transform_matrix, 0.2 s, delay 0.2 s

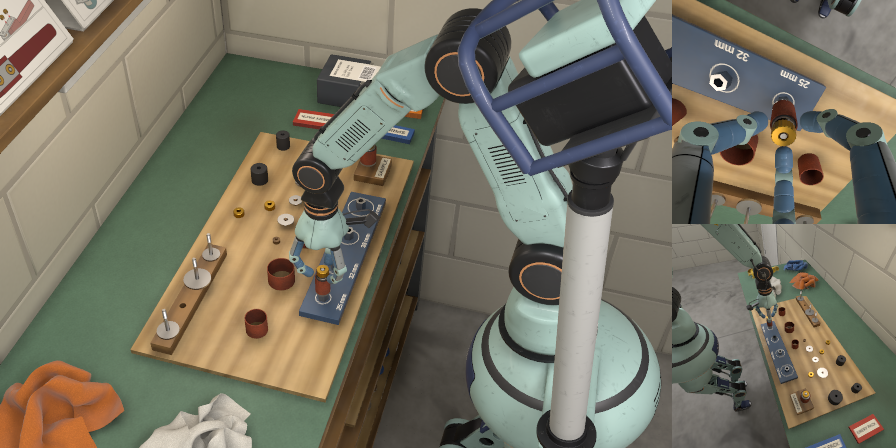R 373 -35 112, -1 0 -100, 12 99 0, 35, tips 0 -25 146, 22 13 146, -22 13 147. Base. Camera 47 1005 1268, 20 -69 -69, -96 -28 0
matrix: -0.993 0.116 -0.013 0.373 0.116 0.993 0.001 -0.035 0.013 0.000 -1.000 0.112; gripper: 0.035; thumb: 0.000 -0.025 0.146; index: 0.022 0.013 0.146; middle: -0.022 0.013 0.147
base: 0.000 0.000 0.000

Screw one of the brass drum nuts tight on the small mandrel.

matrix: -0.743 -0.669 -0.013 0.373 -0.669 0.744 0.000 -0.034 0.010 0.009 -1.000 0.112
